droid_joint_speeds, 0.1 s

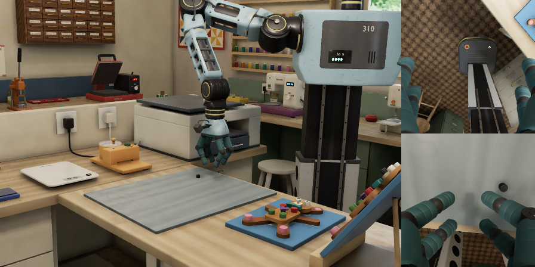R joints 38 117 -95 137 -120 38 -19, 172 -414 73, 1 1 -100, -61 -79 -1, 28, tips 18 -22 131, 19 22 131, -19 21 131, -19 -21 131. L joints 110 39 -83 109 -69 103 -16, 395 112 400, 0 0 -100, 0 -100 0, 112, tips 19 66 131, 19 -66 131, -19 -66 131, -19 66 131. Torso joints 853. Base. Camera 1587 -415 455, -98 -3 -21, -3 100 2

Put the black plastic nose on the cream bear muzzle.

[-0.09, -0.05, -0.28, -0.24, -0.19, -0.35, -0.06, 0.75, 0.000, 0.000, 0.000, 0.000, 0.000, 0.000, 0.000, 0.000, 0.000, 0.000, 0.000, 0.000, 0.00, 0.00, 0.00, 0.00, 0.00, 0.00, 0.00, 0.00, 0.000, 0.000, 0.000, 0.000, 0.000, 0.000, 0.000, 0.000, 0.000, 0.000, 0.000, 0.000, 0.000, 0.000, 0.000, 0.00]
